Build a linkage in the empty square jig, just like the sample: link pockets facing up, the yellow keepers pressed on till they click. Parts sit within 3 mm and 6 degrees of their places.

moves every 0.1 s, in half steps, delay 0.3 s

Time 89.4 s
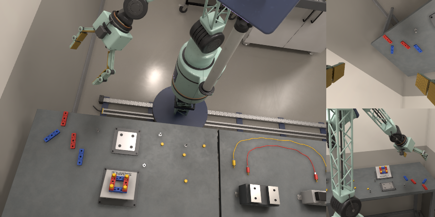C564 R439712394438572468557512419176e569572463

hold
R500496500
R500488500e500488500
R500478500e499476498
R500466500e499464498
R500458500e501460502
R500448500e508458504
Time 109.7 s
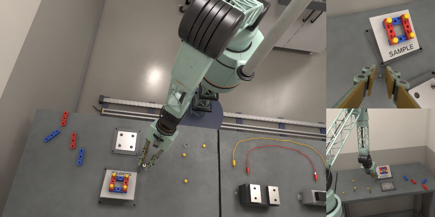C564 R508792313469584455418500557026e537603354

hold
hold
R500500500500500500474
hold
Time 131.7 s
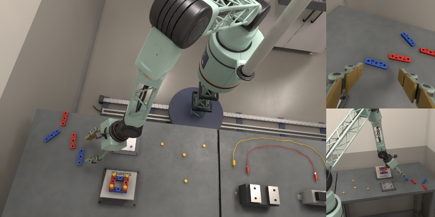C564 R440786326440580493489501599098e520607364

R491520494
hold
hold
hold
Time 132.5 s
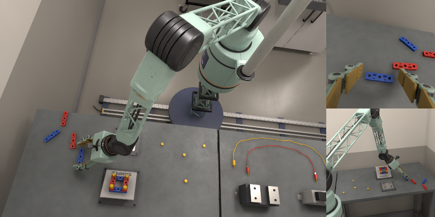C564 R430792321434576501502500600098e518621356

R500500503
hold
hold
hold
R499508498
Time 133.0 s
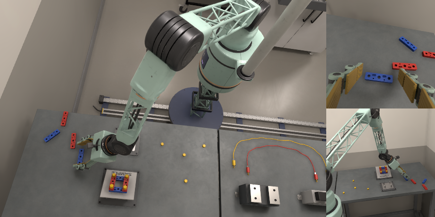C564 R430792321434575501502500600098e518621357

R498518497
R499524498
R500520497
R502514499
R500510500
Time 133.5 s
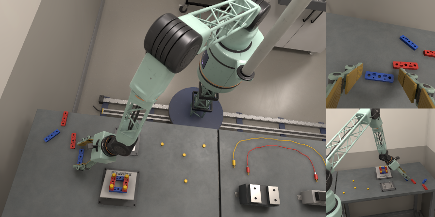C564 R430795321435576501502500600098e518623356

hold
hold
hold
R500500500500500500460
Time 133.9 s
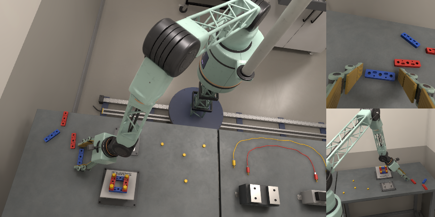C564 R430798321434575501502500600098e517626355

R500500500500500500460
R500500500500500500460
R500500500500500500460
R500502500500500500490
R500500500500500500490
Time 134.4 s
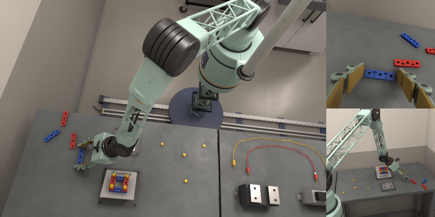C564 R430798321434575501502500600085e517626355

R500500500500500500490
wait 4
R504480502500496500500
R512458503500490500500
R527450510500478500500
R537460512500468500500
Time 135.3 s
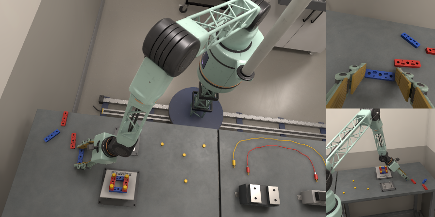C564 R430798321434575501502500600081e517626355

R544474515500464500500
R546482515500464497500
R545486513499462498500
R546492515500462497500
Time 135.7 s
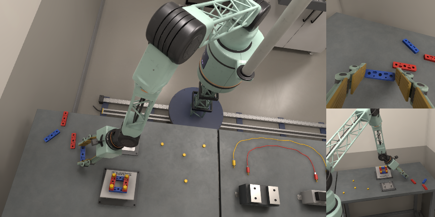C564 R435789323434575491487500599081e519615360

R548492514498460497500
R549494515499460496500
R546496515499460496500
R548498514498460497500
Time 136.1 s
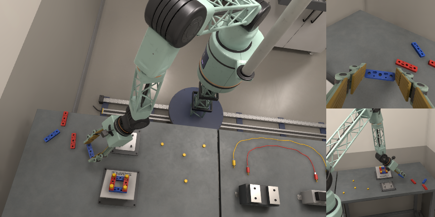C564 R445785326438574474461499592081e517608367

R548496514498460497500
R546496515498458497500
R546498515499458496500
R546498515498458497500
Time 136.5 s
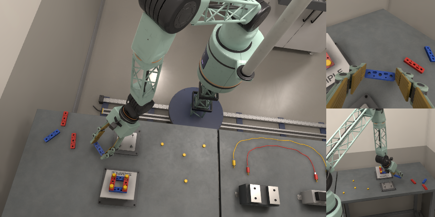C564 R456784329448575459437499577081e512604375

R548498514498458497500
R546498515498458497500
R546498515499458496500
R546500515499458496500
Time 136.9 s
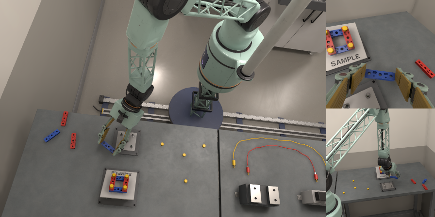C564 R466783332462575446417498556081e506602384

R544502515498460497500
R540504513498462497500
R530508510499472496500
R520512507499480496500
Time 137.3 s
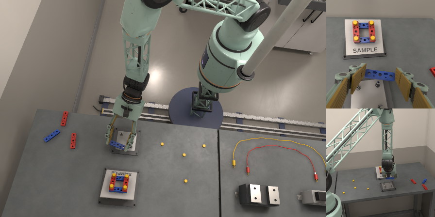C564 R476783335479575438405498530081e501601392

R511510504
R504504502500496500500
hold
hold
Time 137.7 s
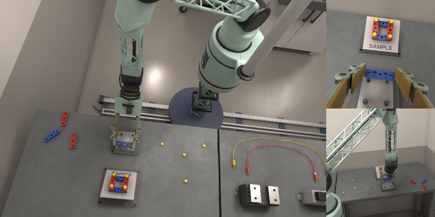C564 R483784337493575434400500510081e497603398

hold
hold
hold
R499500498
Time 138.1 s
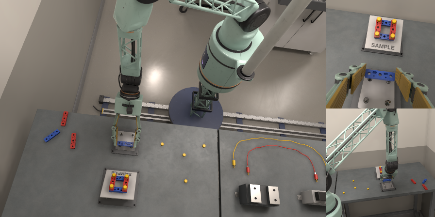C564 R484785337495575434400500508081e496603398

hold
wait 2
R498506501
R498512501
R498514501
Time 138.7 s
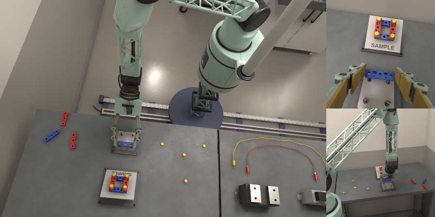C564 R483785337495575434400500508081e497603398

R500512500
R501514502
R500518500
R500522500
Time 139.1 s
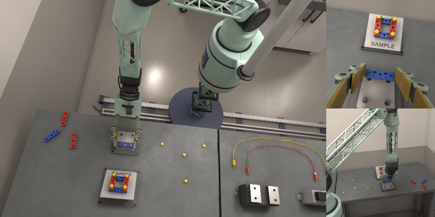C564 R483787337495575434400500508081e495605397

R500524500
R500522500
R500518500
R503512500
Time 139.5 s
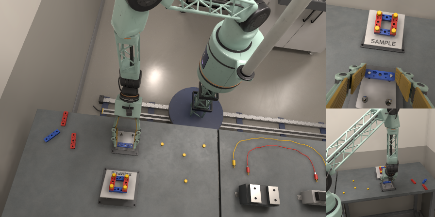C564 R483791337495575434400500508081e493609396

hold
hold
R500502500
hold
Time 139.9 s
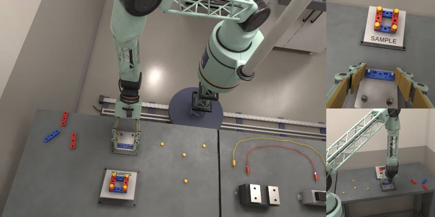C564 R483794337495575434400500508081e492613395

R500502500500500500514
hold
hold
hold
hold
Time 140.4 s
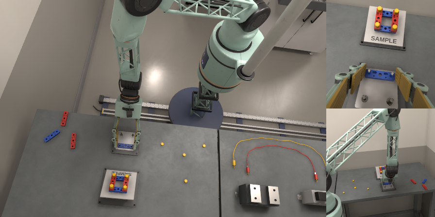C564 R483794337495575434400500508082e492613395

hold
R500478500
R498456501
R494448502500504500500
R486456501500510500497
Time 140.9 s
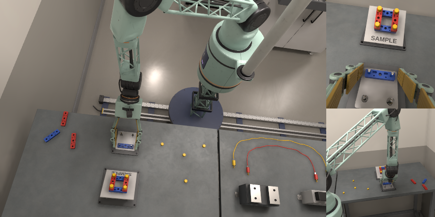C564 R483795337495575434400500508095e492613395

R473472500500520500500
R458484504500530500500
R451496505502534499500
R448500504502538499500
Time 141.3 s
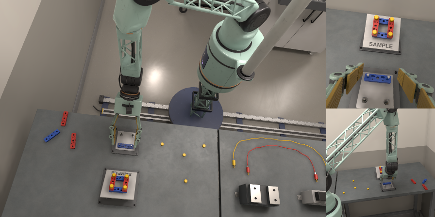C564 R482785338492575434401500512094e496604398

R448500507501538502500
R448500507502538503500
R448502507502540503500
R448502504502540503500
